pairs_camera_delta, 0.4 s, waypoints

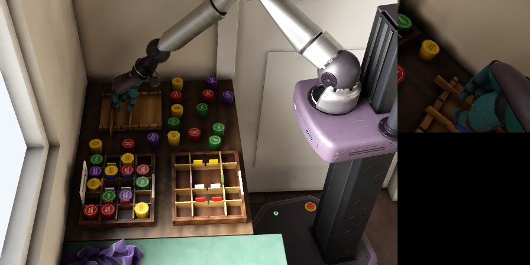R -244 -81 1746, -6 71 70, -97 11 -19, 5, tips 15 32 125, 15 62 126, 6 43 74, -10 40 66, -21 39 59. Base. Camera 1287, 0 -69 -72

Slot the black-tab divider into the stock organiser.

position x=-54 y=-35 z=+50 rotation rx=+0.5 ry=+9.8 rz=+8.6 grip=+1 thumb thumb_x=+0 thumb_y=+0 thumb_z=+0 index index_x=+0 index_y=+0 index_z=+0 middle middle_x=+0 middle_y=+0 middle_z=+0 ring ring_x=+0 ring_y=+0 ring_z=+0 little little_x=+0 little_y=+0 little_z=+0 | base forward=+0 left=-1 turn_left=+0.0
